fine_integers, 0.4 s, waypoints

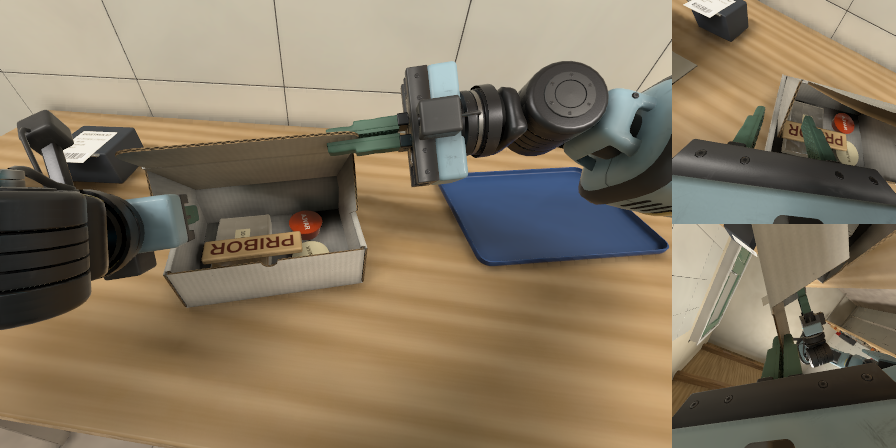R 512 -67 1034, 16 98 -15, -70 1 -71, 3. L 533 147 938, 79 0 -62, 1 -100 2, 52. Base. Head -10 45. Camera 227 -14 1200, 70 -12 -71, -17 -98 0
51155,-6741,103389,-15527,7805,4448,261,53320,14707,93836,28117,300,13698,5211,0,0,0,-1756,7853

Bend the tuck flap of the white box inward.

51946,-6752,104172,-15486,8188,4838,1,50987,18080,96161,28064,-2465,12448,8311,3,11,0,-1762,7850
